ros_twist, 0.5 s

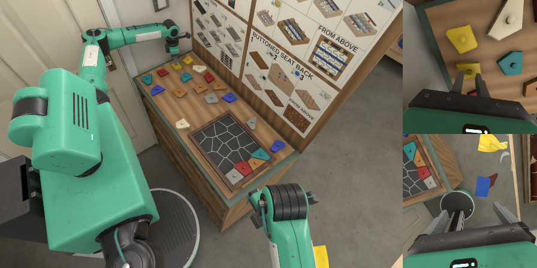R 403 -286 298, 0 0 -100, 0 -100 0, 110. L 521 692 58, 0 0 -100, -23 -97 0, 27. Base. Camera 215 -320 965, 21 47 -86, 90 -44 -2

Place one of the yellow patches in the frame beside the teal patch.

right_twist: {linear: {x: 0.000, y: 0.000, z: 0.000}, angular: {x: 0.00, y: 0.00, z: 0.00}}
right_gripper: {position: 0.110}
left_twist: {linear: {x: 0.001, y: 0.002, z: -0.028}, angular: {x: 0.00, y: 0.00, z: 0.00}}
left_gripper: {position: 0.000}
cmd_vel: {linear: {x: 0.000, y: 0.000}, angular: {z: 0.000}}
